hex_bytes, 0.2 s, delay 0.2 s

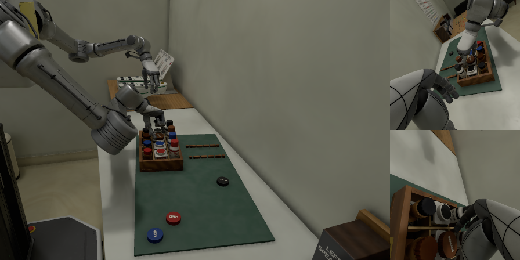R -125 542 1082, 37 90 -22, 51 0 86, 34, tips 13 16 134, 16 85 135, 7 47 71, -11 45 64. L -210 425 1370, 0 100 0, -64 0 77, 60, tips 12 -13 134, 26 -89 136, 7 -89 135, -11 -44 71. Base. Camera 636, 3 43 90, 100 -7 0

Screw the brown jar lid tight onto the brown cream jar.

8067F580762C80A41CABF8008008008008008008008018108007F88138008008008008008006C5800800800800800800800800800800800800800800800
